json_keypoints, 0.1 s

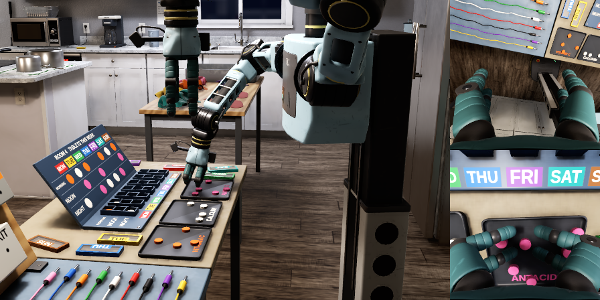R 363 -323 19, 20 -4 -98, -18 -98 0, 22, tips 19 -19 109, 19 19 109, -19 19 109, -19 -19 109. L 358 311 400, 0 0 -100, 0 -100 0, 112, tips 19 66 131, 19 -66 131, -19 -66 131, -19 66 131. Base. Camera 318 1277 572, -3 -96 -26, -100 4 -1
{"right": {"points": [339.0, -317.7, 136.5, 366.7, -301.9, 19.0, 359.3, -343.1, 19.1], "thumb": [18.6, -18.8, 108.8], "index": [18.6, 19.2, 109.1], "middle": [-18.6, 18.8, 109.2], "ring": [-18.6, -18.8, 109.3]}, "left": {"points": [358.0, 311.5, 520.0, 357.9, 245.6, 400.0, 357.8, 377.3, 399.9], "thumb": [18.6, 66.1, 131.0], "index": [18.6, -66.1, 131.0], "middle": [-18.6, -66.1, 131.0], "ring": [-18.6, 66.1, 131.0]}, "base": [0.0, 0.0, 0.000]}

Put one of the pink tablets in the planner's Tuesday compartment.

{"right": {"points": [339.8, -318.2, 124.6, 366.8, -307.1, 7.1, 361.1, -339.0, 7.2], "thumb": [18.6, -13.8, 108.8], "index": [18.6, 14.2, 109.1], "middle": [-18.6, 13.8, 109.2], "ring": [-18.6, -13.8, 109.3]}, "left": {"points": [358.3, 311.6, 519.9, 358.2, 245.5, 400.0, 358.1, 377.2, 399.8]}}
